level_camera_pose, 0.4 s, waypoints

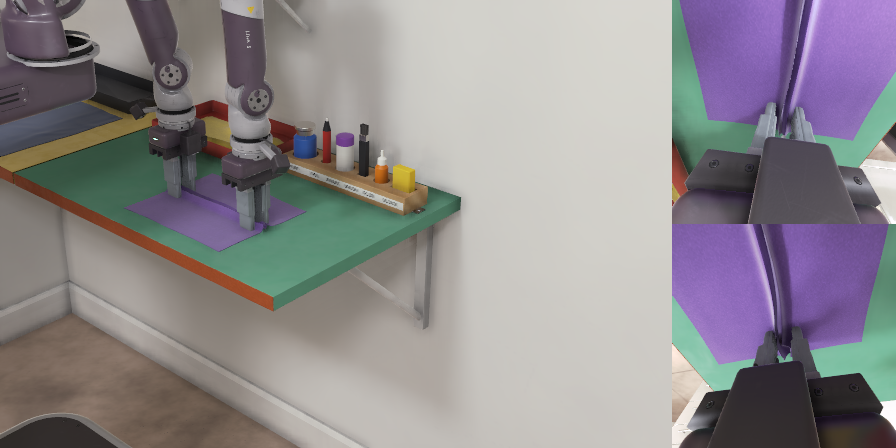R -138 753 1548, 0 100 0, 68 0 73, 22. L -279 753 1680, 0 100 0, -68 0 -73, 23. Base. Camera 767, 0 44 90, 100 0 0
R466688637500600500568500573022 L430688670500600500432500427023 B500500500

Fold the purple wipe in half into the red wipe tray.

R465689638500600500568500573006 L429689671500600500432500427007 B501500500
